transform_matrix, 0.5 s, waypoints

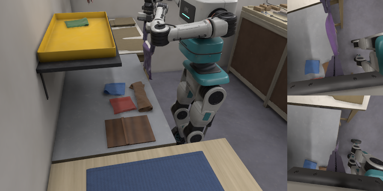R 301 -303 204, 14 14 -98, -99 2 -14, 2. L 304 -98 205, 13 -15 -98, -99 2 -14, 2. Base. Camera 657 1172 756, -19 -80 -56, -97 22 1
right matrix: -0.003 -0.990 0.140 0.301 -0.990 0.022 0.136 -0.303 -0.138 -0.138 -0.981 0.204; gripper: 0.002
left matrix: -0.039 -0.990 0.134 0.304 -0.989 0.019 -0.145 -0.098 0.142 -0.138 -0.980 0.205; gripper: 0.002
base: 0.000 0.000 0.000

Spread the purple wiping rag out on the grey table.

right matrix: 0.008 -0.975 0.220 0.342 -0.991 0.022 0.133 -0.305 -0.135 -0.219 -0.966 0.172; gripper: 0.000
left matrix: -0.043 -0.976 0.212 0.345 -0.989 0.012 -0.144 -0.099 0.138 -0.216 -0.967 0.171; gripper: 0.000
